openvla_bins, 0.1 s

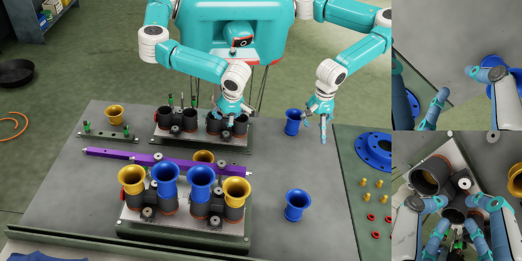R 105 -47 1138, -3 48 88, -100 6 -7, 36, tips 0 -25 123, 24 0 123, 0 24 123, -24 0 123. L 412 -22 1194, 0 72 70, -100 2 -3, 34, tips 0 24 123, 96 0 109, 0 -23 123, -96 0 109. Base. Camera 916, 0 -72 -69

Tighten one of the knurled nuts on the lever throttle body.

128 133 133 128 128 128 74 128 128 128 128 128 128 128 128 128 128 128 128 128 128 128 128 128 128 69 128 128 128 128 128 128 128 128 128 128 128 128 128 128 128
